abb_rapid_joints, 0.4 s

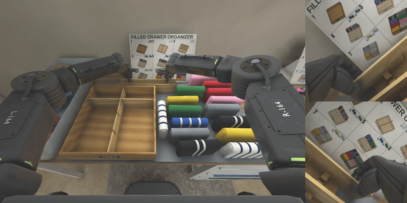R joints 94 16 -116 62 71 -46 62, 696 -89 80, 0 0 -100, 100 0 0, 13, tips 13 26 105, 18 52 106, 4 52 105, -10 52 102, -23 54 92. L joints 85 25 -98 65 61 -52 52, 697 142 79, 0 0 -100, -100 0 0, 12, tips 12 -27 104, 18 -52 105, 4 -52 105, -10 -52 102, -23 -54 91. Torso joints 679. Base. Head 0 50. Camera 132 0 549, 63 0 -77, 0 -100 0
T_ROB_R: MoveAbsJ [93.9,15.7,-116.2,62.2,70.9,-46.5,62.0], vmax, fine, tool0;
T_ROB_R: g_MoveTo 13.1;
T_ROB_R: Set_thumb [12.6,26.4,104.6];
T_ROB_R: Set_index [17.9,52.0,105.7];
T_ROB_R: Set_middle [3.7,52.2,105.4];
T_ROB_R: Set_ring [-10.1,52.2,102.3];
T_ROB_R: Set_little [-23.0,54.2,91.5];
T_ROB_L: MoveAbsJ [85.1,25.3,-98.3,64.9,61.3,-52.4,52.4], vmax, fine, tool0;
T_ROB_L: g_MoveTo 12.2;
T_ROB_L: Set_thumb [12.4,-27.1,104.3];
T_ROB_L: Set_index [17.8,-51.5,105.0];
T_ROB_L: Set_middle [3.6,-52.3,105.0];
T_ROB_L: Set_ring [-10.1,-52.5,102.4];
T_ROB_L: Set_little [-22.8,-53.9,91.3];
Set_torso [678.8];
Set_base [0.0,0.0,0.0];
Set_head [0.0,50.4];

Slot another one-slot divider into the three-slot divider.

T_ROB_R: MoveAbsJ [93.8,15.6,-116.1,62.0,70.9,-46.4,62.0], vmax, fine, tool0;
T_ROB_R: g_MoveTo 4.3;
T_ROB_R: Set_thumb [12.6,31.4,104.5];
T_ROB_R: Set_index [17.9,46.0,105.7];
T_ROB_R: Set_middle [3.7,47.2,105.4];
T_ROB_R: Set_ring [-10.1,47.2,102.3];
T_ROB_R: Set_little [-23.0,49.2,91.5];
T_ROB_L: MoveAbsJ [85.1,25.4,-98.3,64.9,61.3,-52.3,52.4], vmax, fine, tool0;
T_ROB_L: g_MoveTo 4.9;
T_ROB_L: Set_thumb [12.7,-31.9,104.5];
T_ROB_L: Set_index [17.8,-47.7,105.0];
T_ROB_L: Set_middle [3.6,-47.3,105.0];
T_ROB_L: Set_ring [-10.1,-47.5,102.4];
T_ROB_L: Set_little [-22.7,-49.9,91.3];
Set_base [-0.2,0.0,0.0];
